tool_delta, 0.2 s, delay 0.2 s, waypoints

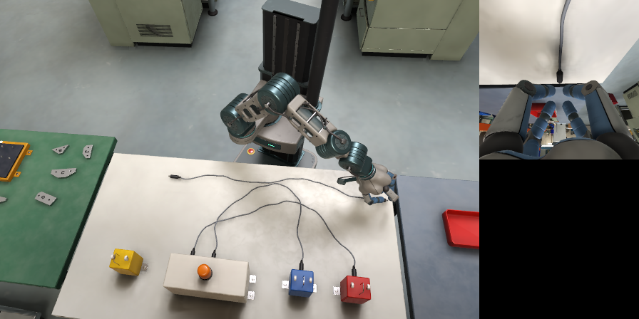R 432 1039 475, 58 81 -10, 68 -42 61, 26, tips 0 -23 157, 23 0 158, 0 22 158, -23 0 158. Base. Camera 1100, -6 85 52, 100 7 0

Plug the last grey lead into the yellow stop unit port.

R516485529500500499501t500500501i500500500m500500500r501500500 B500500500
